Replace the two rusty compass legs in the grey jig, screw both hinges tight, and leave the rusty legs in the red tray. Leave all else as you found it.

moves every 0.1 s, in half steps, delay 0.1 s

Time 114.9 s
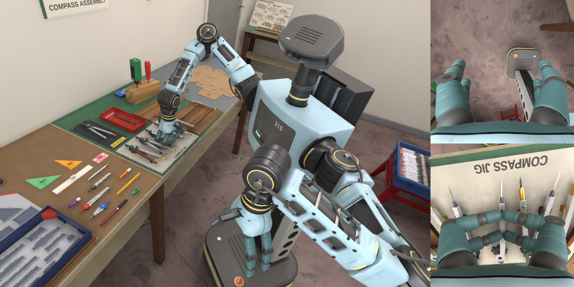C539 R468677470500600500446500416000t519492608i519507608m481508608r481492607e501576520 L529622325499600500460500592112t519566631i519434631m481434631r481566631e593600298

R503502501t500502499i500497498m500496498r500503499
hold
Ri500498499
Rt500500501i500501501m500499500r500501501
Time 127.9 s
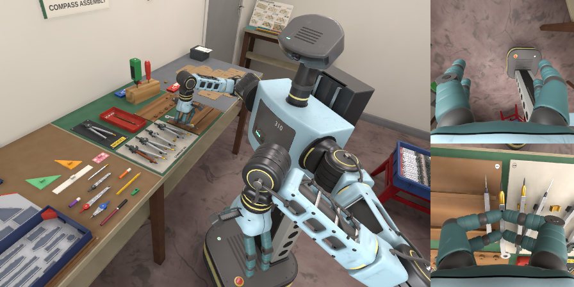C539 R479670494500600501463501407000t519493608i519507608m481508608r481492608e539632538 L529622325499600500460500592112t519566631i519434631m481434631r481566631e592601298

R451502398
R464506426498496501500
R479506456
R490506478
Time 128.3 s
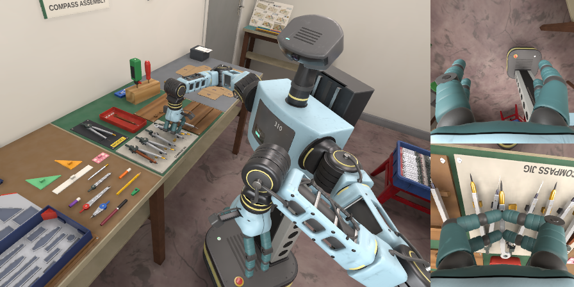C539 R472671479501600501465501406000t519493608i519507608m481508608r481492608e520620538 L529622325499600500460500592112t519566631i519434631m481434631r481566631e592601298

hold
hold
hold
R500504496498500501500
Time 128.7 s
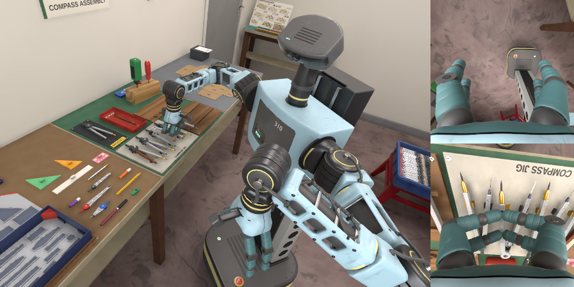C539 R472671478500600500465500406000t519493608i519507608m481508608r481492608e520619538 L529622325499600500460500592112t519566631i519434631m481434631r481566631e593601298

R501510490
R501516490
R502518492500498500500
R501520494
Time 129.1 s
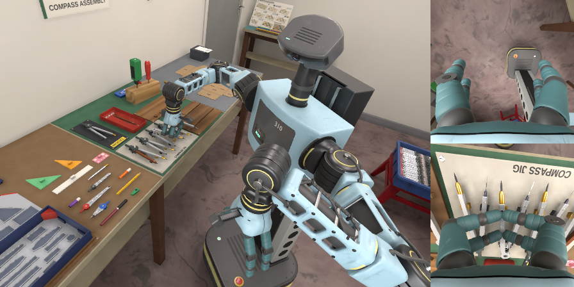C539 R471674477500600500465500406000t519493608i519507608m481508608r481492608e518617537 L529622325499600500460500592112t519566631i519434631m481434631r481566631e592601298

R501518497
R502518499
R501514502
R501512502
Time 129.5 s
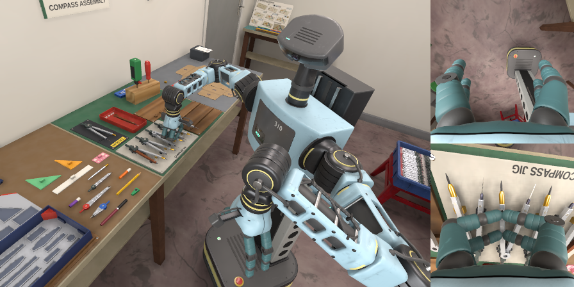C539 R471677476500600500466500406000t519493608i519507608m481508608r481492608e517616537 L529622325499600500460500592112t519566631i519434631m481434631r481566631e592601298

R501510502
Rr500503498
Rm500497498
hold
hold
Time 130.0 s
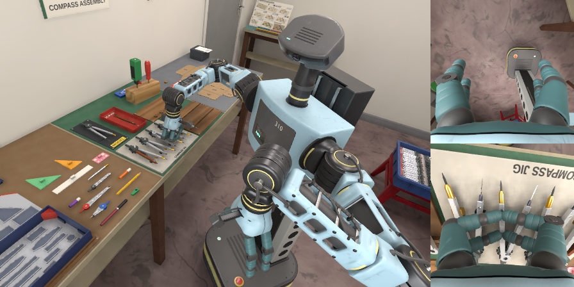C539 R471678476500600500466500406000t519493608i519506607m481508608r481492608e517616537 L529622325499600500460500592112t519566631i519434631m481434631r481566631e592601298

R503502501
R503500501
R503500501499502498500
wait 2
R502500503
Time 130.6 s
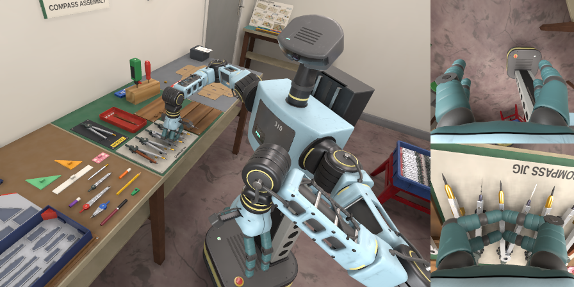C539 R471678476500600500465500406000t519493608i519506607m481508608r481492608e517616537 L529622325499600500460500592112t519566631i519434631m481434631r481566631e592601298

hold
hold
hold
hold
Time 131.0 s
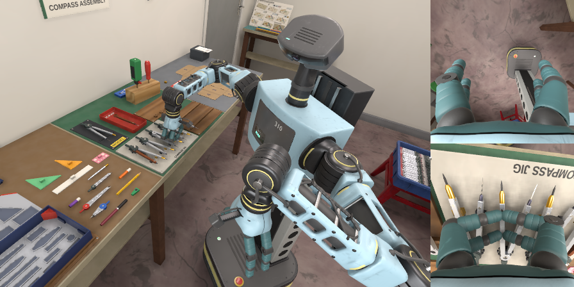C539 R471678477500600500465500406000t519493608i519506607m481508608r481492608e518616537 L529622325499600500460500592112t519566631i519434631m481434631r481566631e592601298

R503500501
R503502501
hold
R503502501
R503502501
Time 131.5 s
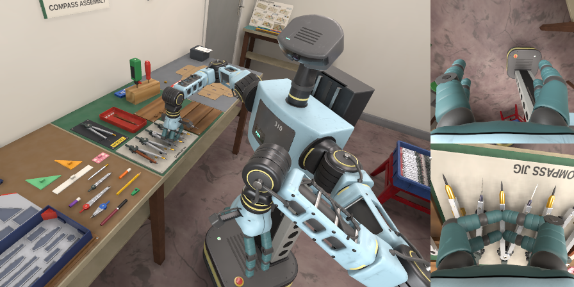C539 R471678477500600500465500406000t519494607i519506607m481508608r481492608e518616537 L529622325499600500460500592112t519566631i519434631m481434631r481566631e592601298

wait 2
Ri500499499
Rt500497501i500503501m500501500r500499500
Rt500493502i500507502m500505501r500495501
Rt500492502i500508502m500506501r500493501
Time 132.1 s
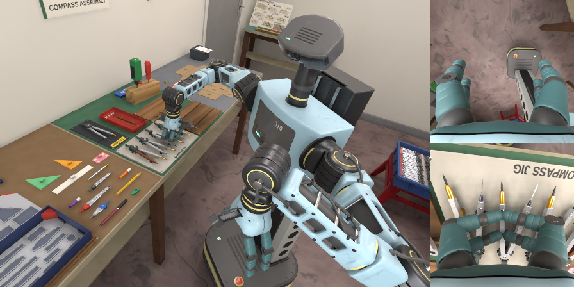C539 R471678477501600500465500406000t519491608i519508607m481509608r481491608e518616537 L529622325499600500460500592112t519566631i519434631m481434631r481566631e592601298

Ri500508503m500506501
Ri500505502
Ri500502501r500499500
hold
hold
